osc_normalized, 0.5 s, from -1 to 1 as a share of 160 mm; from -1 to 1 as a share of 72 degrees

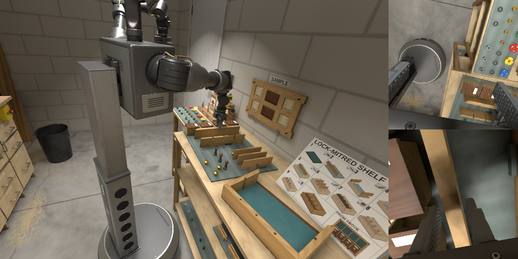R 617 -46 949, 0 0 -100, -36 -93 0, 33. L 423 403 1372, 0 0 -100, 94 -33 0, 110. Base. Camera -287 -786 1519, 59 66 -47, 77 -64 8

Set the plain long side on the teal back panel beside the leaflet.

[-0.001, 0.001, -0.096, 0.000, 0.000, 0.000, 0.41, 0.000, 0.000, 0.000, 0.000, 0.000, 0.000, -1.00, 0.000, 0.000, 0.000]
